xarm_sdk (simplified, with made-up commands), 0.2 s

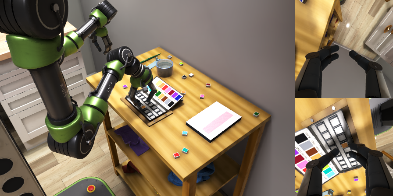R 431 -66 44, 0 0 -100, -94 34 0, 25, tips 0 -21 145, 12 22 147, -12 20 147. L 501 381 67, 0 0 -100, -35 94 1, 25, tips 0 22 145, 12 -20 146, -12 -20 146. Base. Camera -32 -770 771, 43 63 -65, 79 -61 -6
right.set_servo_cartesian([430.7, -65.7, 44.3, 179.8, 0.0, -109.6])
right.set_gripper_position(166)
right.move_thumb(0.0, -20.9, 145.3)
right.move_index(11.5, 21.6, 146.6)
right.move_middle(-11.5, 20.0, 146.7)
left.set_servo_cartesian([501.1, 380.9, 66.6, 179.7, -0.1, -159.7])
left.set_gripper_position(166)
left.move_thumb(0.0, 21.7, 145.4)
left.move_index(11.5, -20.0, 146.3)
left.move_middle(-11.5, -20.0, 146.3)
base.move(0.0, 0.0, 0.0)

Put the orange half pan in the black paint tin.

right.set_servo_cartesian([459.9, -70.4, 59.1, 179.8, -0.1, -116.8])
right.set_gripper_position(167)
right.move_thumb(0.0, -21.4, 145.3)
right.move_index(11.5, 20.9, 146.5)
right.move_middle(-11.5, 19.9, 146.8)
left.set_servo_cartesian([501.3, 380.9, 66.5, 179.7, -0.1, -159.7])
left.move_thumb(0.0, 21.8, 145.0)
left.move_index(11.5, -20.1, 146.4)
left.move_middle(-11.5, -20.1, 146.4)
base.move(0.1, -0.1, 0.0)
